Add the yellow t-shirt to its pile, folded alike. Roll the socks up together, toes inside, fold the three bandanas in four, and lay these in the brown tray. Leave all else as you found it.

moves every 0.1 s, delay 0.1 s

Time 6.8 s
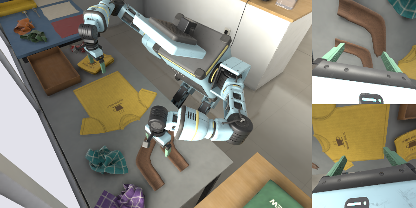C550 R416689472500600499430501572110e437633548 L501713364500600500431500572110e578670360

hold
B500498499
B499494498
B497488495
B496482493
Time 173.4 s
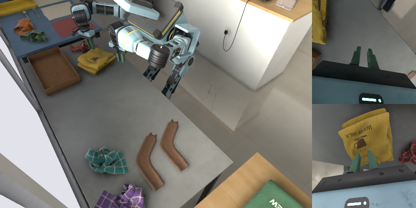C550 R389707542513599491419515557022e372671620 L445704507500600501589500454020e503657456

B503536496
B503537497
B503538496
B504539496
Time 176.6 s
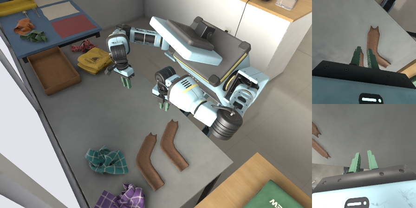C550 R458707452512599490425515564022e448671531 L510704412500600501584500446020e563657356

B501516498
B501515498
B501513499
B501511499
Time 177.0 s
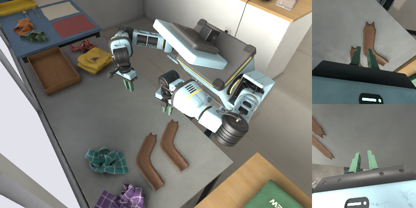C550 R462707447512599490425515564022e452671526 L514704406500600501584500446020e567657350

B501509499
B501507499
B501505500
B500503500
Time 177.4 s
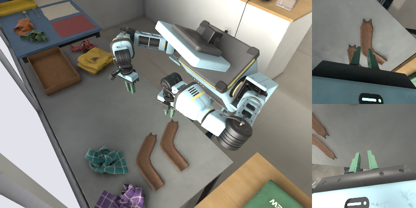C550 R464707443512599490425515565022e454671523 L516704403500600501584500446020e569657347

hold
hold
hold
hold
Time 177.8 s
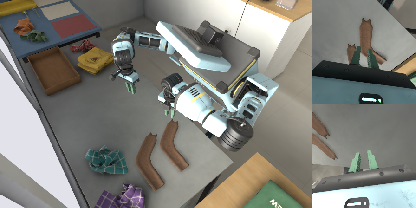C550 R465707443512599490425515565022e455671522 L516704402500600501584500446020e569657346

R501500497500500500510 L500500497500499500512
R502500493500499500500 L499500493500497500500
R504500487501498501500 L498500487500494500500
R506500481501498501500 L498501481500492500500
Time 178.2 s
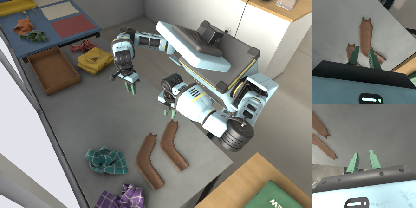C550 R465707441512599490425515564032e455670521 L516704401500600501585500447032e570657345

R507501475501497502500 L497501474500489500500
R508501471501496502500 L496501470500487500500
R510502469501496502500 L495502469500486500500
R510502470501496502500 L494503469500485500500
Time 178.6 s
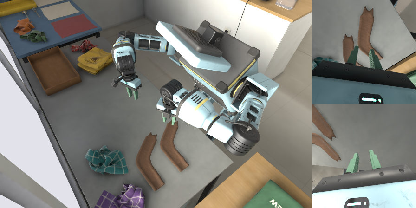C550 R468707431510599493422513561032e454669509 L515704390500600501592500461032e575659342

R510503470501495502500e504495469 L494503469499485500500e512499494
R510503471501495502500e506493468 L494504470499485500500
R510503472501496502500 L494504472500485500500
R509504473501496502500 L494505472500485500500
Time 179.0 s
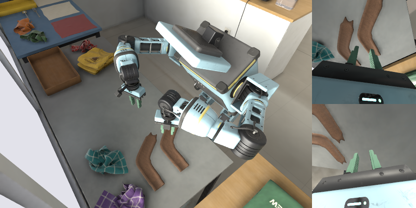C550 R473708418508600495417509555032e456667495 L512706377500600500599500483032e579659339

R509505473501496502500 L493505473499485500500
R510505474500496502500 L492505474499485500500
R510505475500496502500 L492506475500485500500
R510505476501496502500 L492507475500485500500
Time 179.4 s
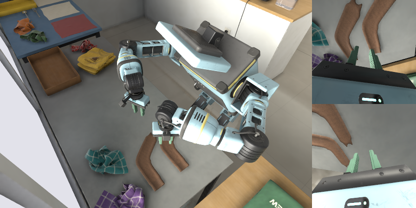C550 R477710407505600497414506551032e460667483 L510708365500600500600500506032e581661338

R510506476501495502500 L492508476500485500500
R510507477501495502500 L491508477499486500500
R509507478501496502500 L491508478499486500500
R509508478501496502500e514499478 L490509479500485500500e496500502
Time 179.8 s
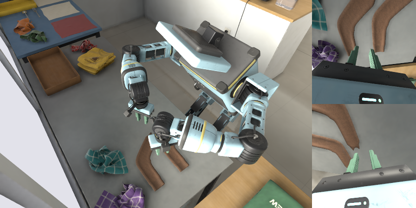C550 R482713396502600499410503544032e465668471 L506711355500600500596500528032e581664338

R510510479501496502500 L490511480500486500500e495502502
R510512480500495501500 L489513481499487501500
R510519481500495500500 L490520483499488500500
R509525483500495500500 L490524484500490500500
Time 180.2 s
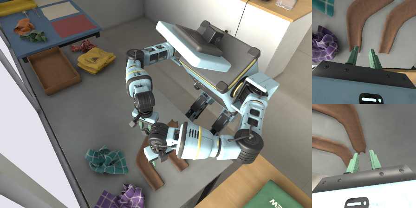C550 R486717387500600500408500539032e472669462 L502716346500600500588500547032e578665338

R508524486500496500500 L491524486500492500500
R506520489499497500500 L493521489500493500500
R504514493499498500500 L495514493499495501500
R503509496 L497509496499497501500
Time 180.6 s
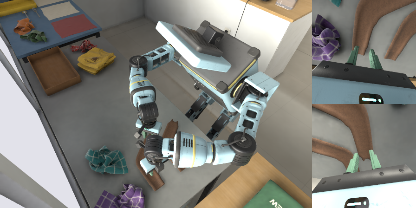C550 R490727381500600500406500533032e476674456 L498725340501600501581499559032e575671339

hold
hold
hold
R499501500 L499501500
R499503499 L498502501
